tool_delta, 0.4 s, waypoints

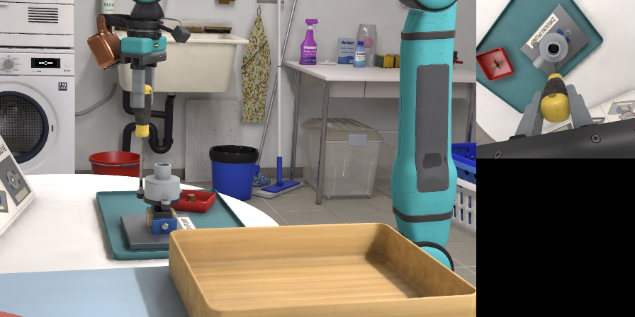R -172 236 1510, 0 100 0, -30 0 -96, 31. Camera 1217, 1 22 98, 100 -5 0

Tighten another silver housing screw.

R500501502501500622492
